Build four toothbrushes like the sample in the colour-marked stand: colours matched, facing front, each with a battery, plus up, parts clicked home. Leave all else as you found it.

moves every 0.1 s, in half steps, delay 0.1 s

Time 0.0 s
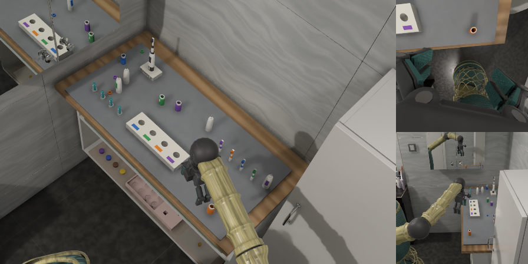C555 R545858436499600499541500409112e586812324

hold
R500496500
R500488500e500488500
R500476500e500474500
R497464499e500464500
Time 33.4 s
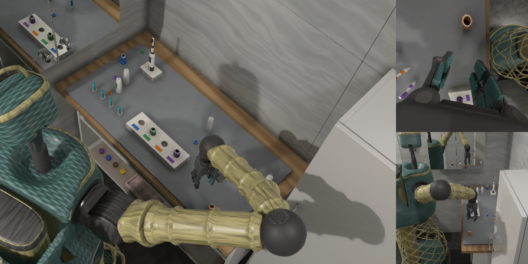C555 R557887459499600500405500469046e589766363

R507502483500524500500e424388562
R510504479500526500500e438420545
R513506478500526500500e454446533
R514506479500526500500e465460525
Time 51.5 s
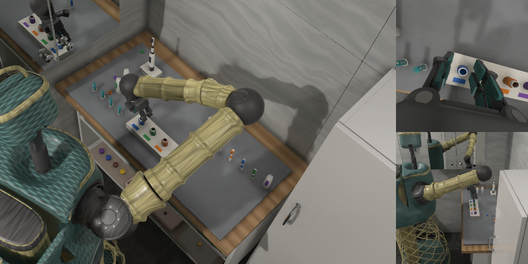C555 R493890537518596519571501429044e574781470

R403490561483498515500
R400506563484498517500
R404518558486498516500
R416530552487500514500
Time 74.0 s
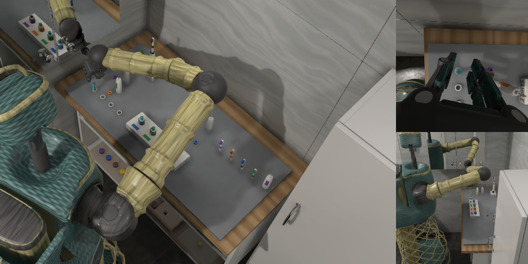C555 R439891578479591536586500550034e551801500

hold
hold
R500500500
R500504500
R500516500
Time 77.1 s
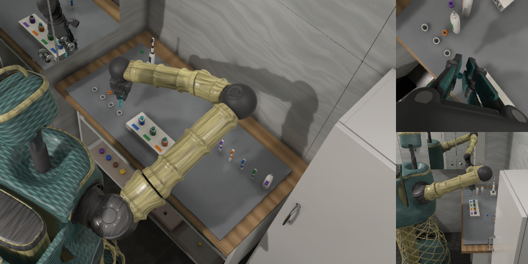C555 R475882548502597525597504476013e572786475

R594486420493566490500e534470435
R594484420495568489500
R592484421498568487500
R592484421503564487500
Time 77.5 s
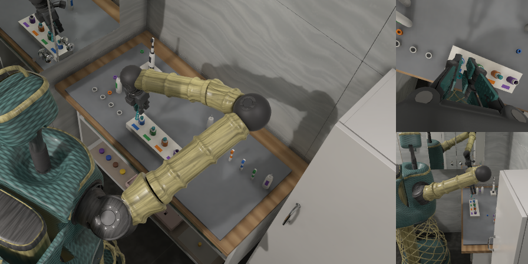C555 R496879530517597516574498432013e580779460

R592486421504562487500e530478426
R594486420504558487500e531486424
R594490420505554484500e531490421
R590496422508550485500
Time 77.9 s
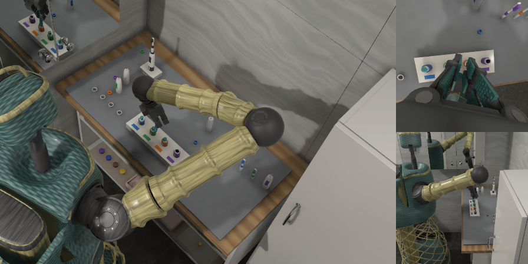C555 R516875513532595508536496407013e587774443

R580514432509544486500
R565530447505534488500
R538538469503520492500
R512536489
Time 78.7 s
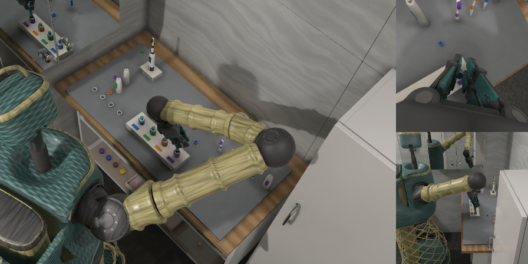C555 R535883497544590500501500400013e594777430

R500502500
R500506500
R501508497
R499510498
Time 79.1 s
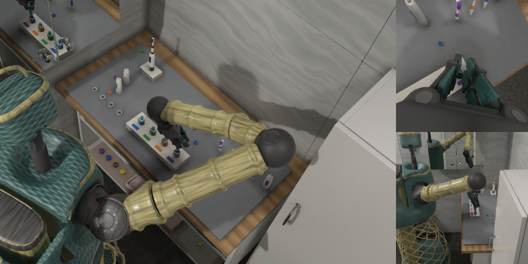C555 R535884497544590500501500400013e594777430

R500516500
R500524500e505518511
R500530500
R500530500
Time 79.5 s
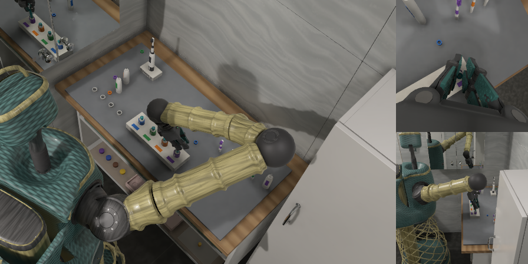C555 R535887497544590500501500400013e595780432

R498528501
R498524501
hold
R499504498
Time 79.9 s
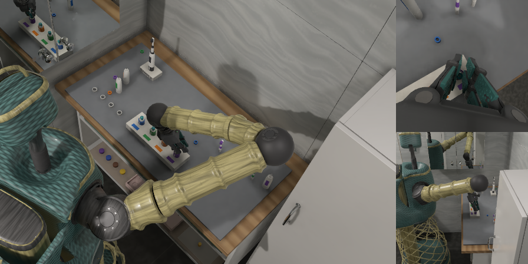C555 R535894497544590500501500400013e595783435

hold
hold
R498502501500500500533
hold
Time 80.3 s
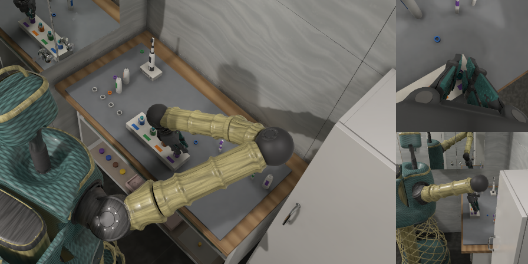C555 R535894497544590500501500400013e595783435

hold
hold
hold
R500498500
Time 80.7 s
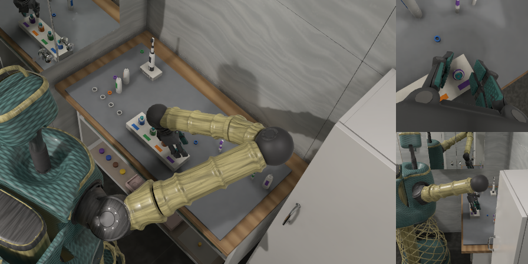C555 R535894497544590500500500400046e595783435

R500494500
R502476504501504502500
R507454510503508505500
R528444537509522513500e516496444
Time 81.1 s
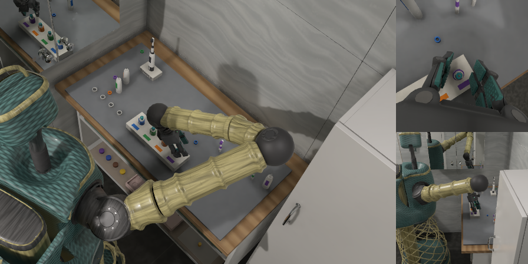C555 R535891497543590500499501400046e595781431

R553444567515538521500e524514441
R569456586516550528500e524522450
R571468594517556529500e519526468
R570476597516558530500e515530486
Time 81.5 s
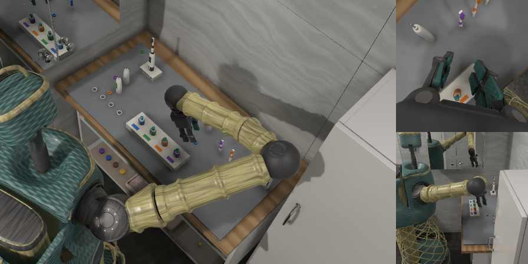C555 R545881510529596499473507404046e599783422

R572482596511558530500e512530501
R568496589507552528500
R560512577505542522500
R537524551504526512500
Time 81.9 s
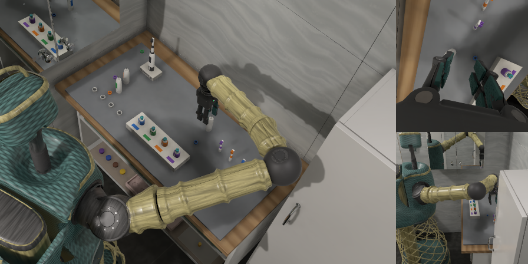C555 R561877530506600499434504425046e601790423

R514532522503514505500
R501522506
hold
R498500501
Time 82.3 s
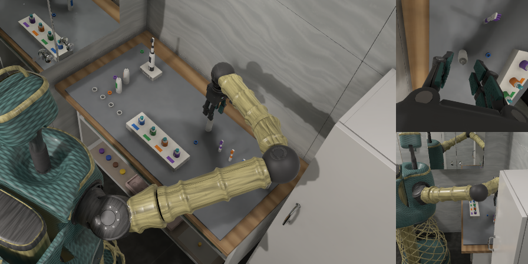C555 R566882537500600500424500435046e602793426

hold
hold
hold
R498516496
R497536495
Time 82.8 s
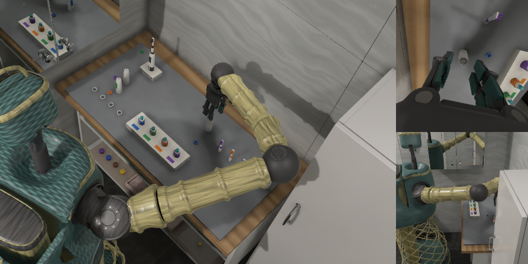C555 R566884537500600500425500434046e602794426

R497552495
R499560498
R499562498
R498554501
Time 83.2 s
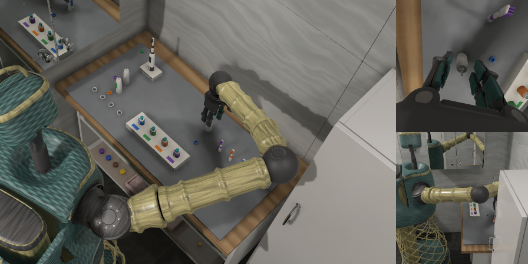C555 R566895536500600500425500434046e602797428

R498540501
R498526501
hold
hold
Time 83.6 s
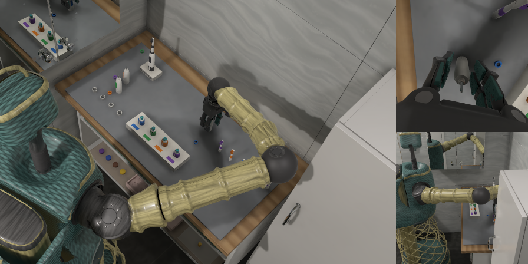C555 R566903536500600500425500434046e603801430

hold
hold
R500500500500500500460
R500500500500500500460
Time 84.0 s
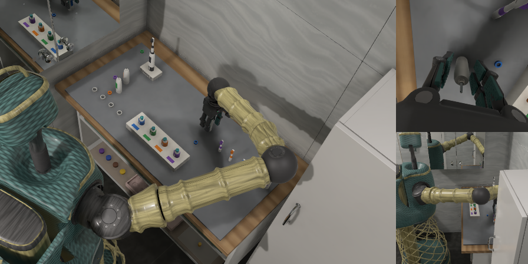C555 R565903537500600500425500434045e603801430

R497500499500500500460
hold
R498496501
R492482511500494500500
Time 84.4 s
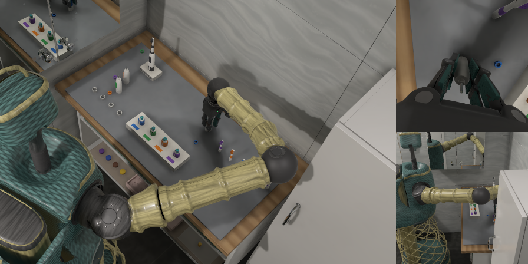C555 R565902536500600500425500434024e603801430

R481464523500484500500
R451450536500466500500
R423444542499448498500e475480553
R398448530499434498500
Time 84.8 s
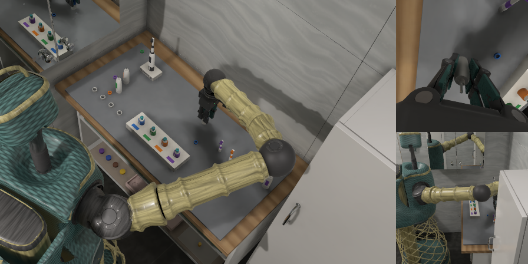C555 R556893544500600500443500418024e599797438

R387456508500426500500
R384460492500422500500
R384462483500420500500
R382464480498418501500
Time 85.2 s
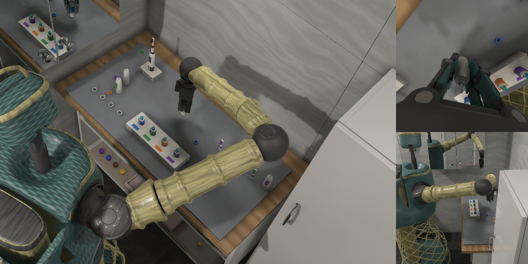C555 R534885543501600500490501400024e595793444

R383464474498420501500e478488536
R383466470498424501500
R387472468498428501500
R397494470500440500500
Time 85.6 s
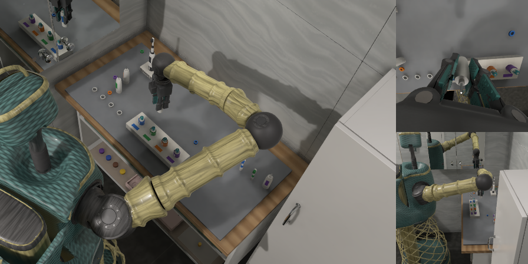C555 R508877538501600500548500412024e590789452

R416518476501452502500
R454534485499472503500
R487538496498490501500
R499524498
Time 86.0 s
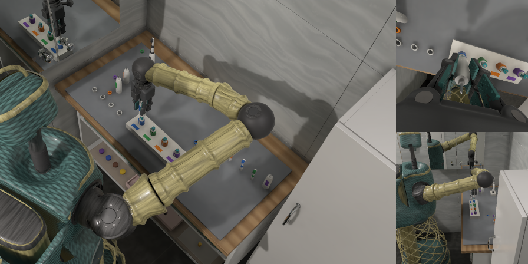C555 R494881533500600500572500431024e585789461

R500508500
hold
hold
R500506500500494500500
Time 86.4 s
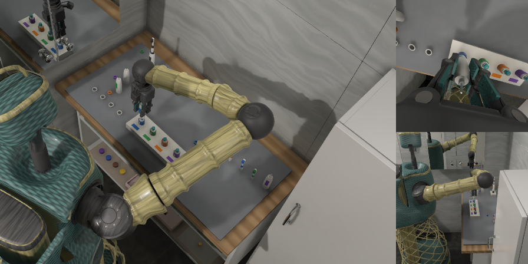C555 R494883533500600500572500431024e585790462

R497512499500488500500
R497516499
R500516500500496500500
R500516500
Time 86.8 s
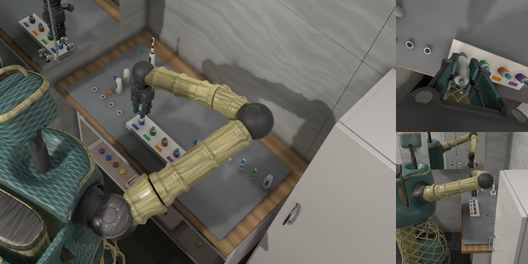C555 R494887533500600500576500435024e585792463

R500514500
R497514499
R497518499
R500522500
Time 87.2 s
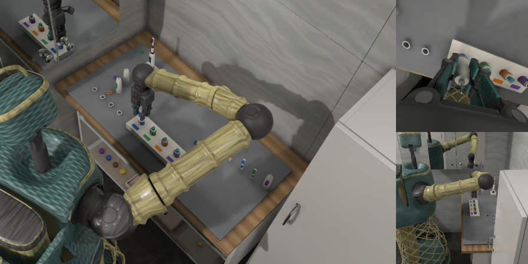C555 R494889533500600500576500435024e585794464

R500532500e504524507
R500532500
R500530500
R500520500
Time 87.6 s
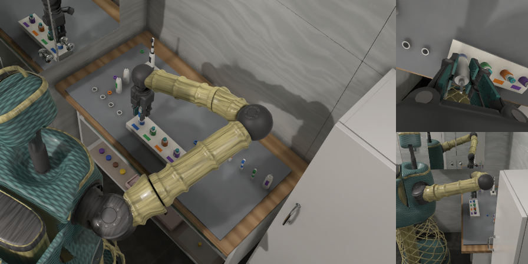C555 R494890533500600500576500435024e585795464

R502510499
R502500499
R500494500
R500492500
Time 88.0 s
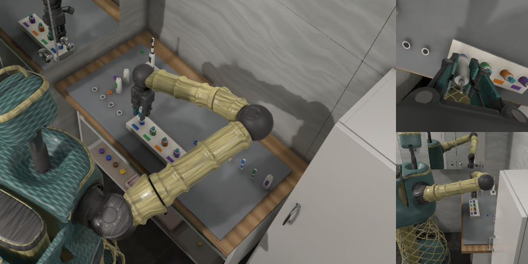C555 R494890533500600500576500435024e585795463

hold
hold
hold
R500504500
R498510501
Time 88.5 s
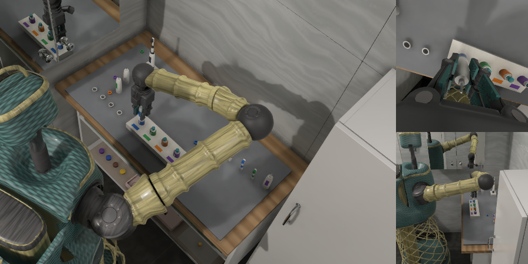C555 R494889533500600500576500435024e585794463

hold
hold
hold
R500504500500500500522
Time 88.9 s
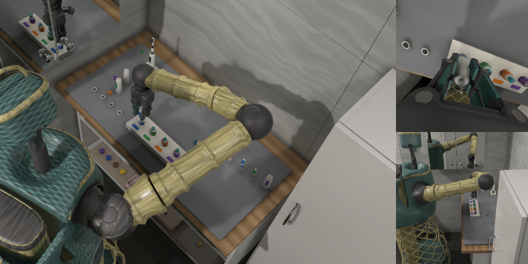C555 R494890533500600500576500435024e585794464

hold
hold
hold
R499486498
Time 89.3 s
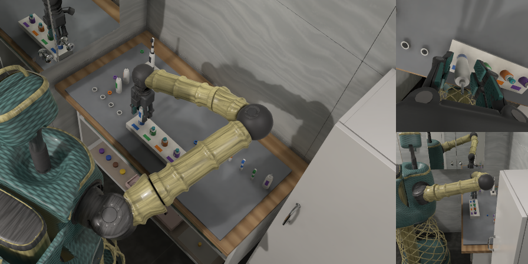C555 R494890533500600500576500435046e585795464

R499464498
R500434500
R500406500
R490394512500504500500
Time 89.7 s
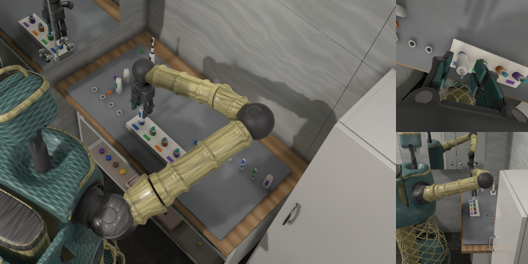C555 R494880533500600500576500435046e585791462

R479400533500508500500
R461430560500512500500
R447472586500514500500e442490570
R440508598500514500500
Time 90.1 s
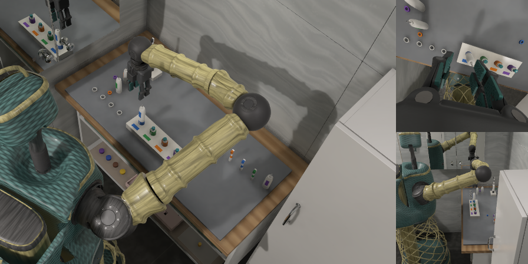C555 R488861542500600500572500430046e579780463

R438530599500516500500
R439540596500516500500
R441548595502516499500
R446556588503514501500
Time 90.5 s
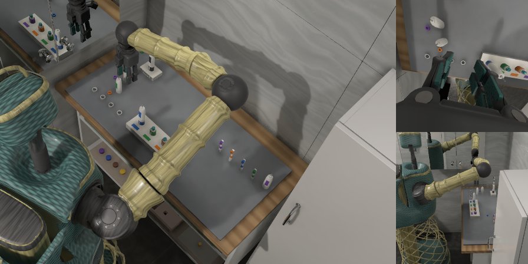C555 R475867564500600499563499422046e564783482

R453560576503512501500
R469556554503508501500
R483550529
R494534510502502499500
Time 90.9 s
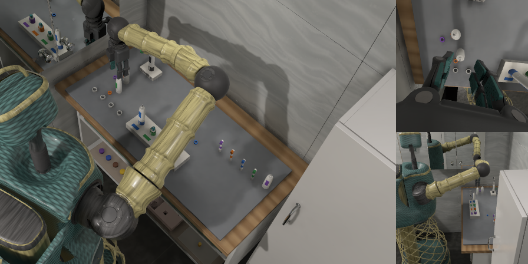C555 R466879578500600499557499418046e551791496

hold
hold
hold
R502520499
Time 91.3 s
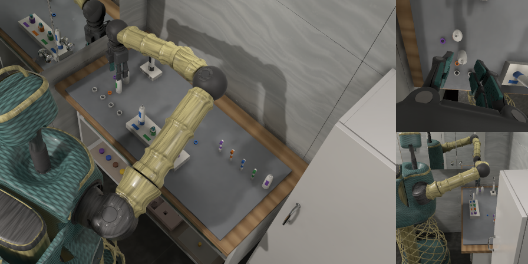C555 R466882579500600500557500418046e549793498

R501538497
R499554498
R500562500
R500562500
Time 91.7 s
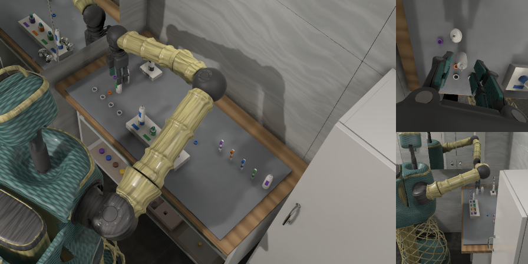C555 R466891578500600500557500418046e550796499

R500554500
R499542498
R500528500
R500512500
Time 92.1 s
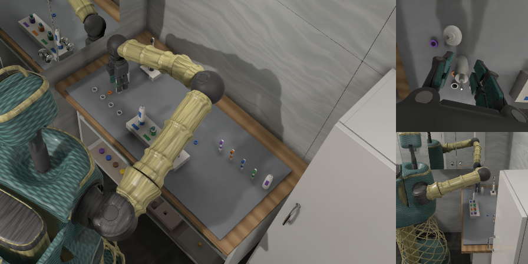C555 R466902578500600500557500418046e549803501

hold
hold
R498500501501500502460
R498500501501500502460
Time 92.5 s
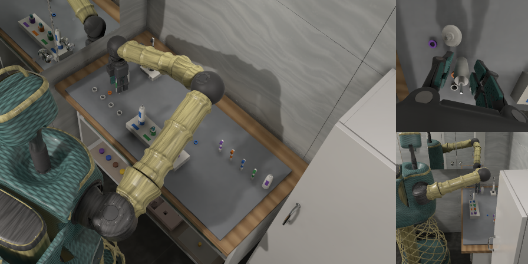C555 R466903578500600500557500418046e549804502

R500500500500500500460
hold
R501496497
R504478491
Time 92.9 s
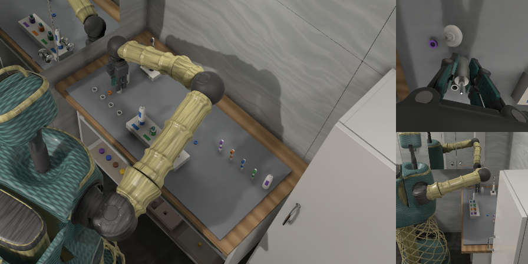C555 R466903578500600500557500418024e549804501

R511458483
R534440465500496500500
R558430450500494500500
R581434447500494500500
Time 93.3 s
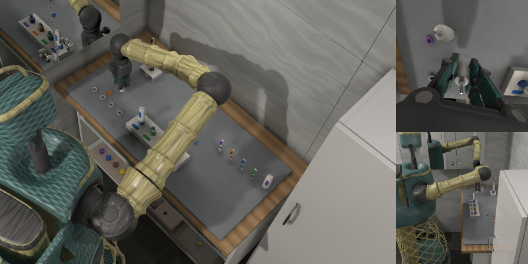C555 R471893573500600501558501419024e554798497

R592442448497492499500
R596450446497490499500
R593452441497490499500
R582452428499492498500
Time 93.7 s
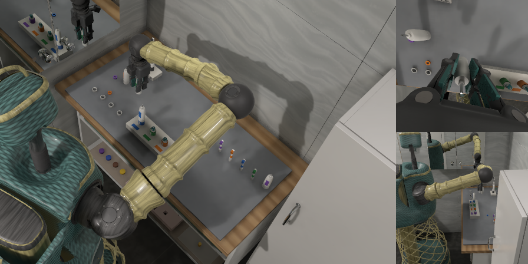C555 R491881561500600501563501422024e570791480

R566452414499492498500
R546452402497490499500
R530458392497490499500
R519478389498492501500
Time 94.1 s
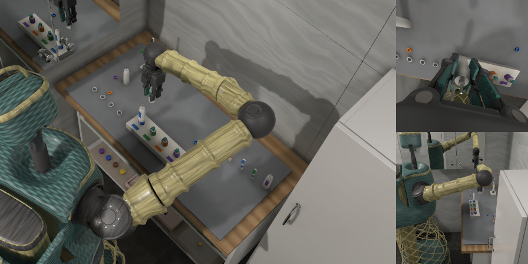C555 R504871542500600501568501427024e584786460

R512504393498492501500
R507544422497494499500
R504572455497496499500
R500570482
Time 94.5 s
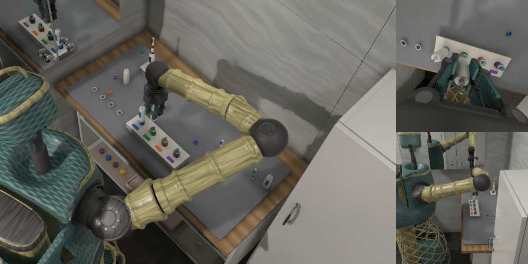C555 R506875523500600501571501430024e592785444

R499548494
R498522496500498500500
R500506500
Re504508500
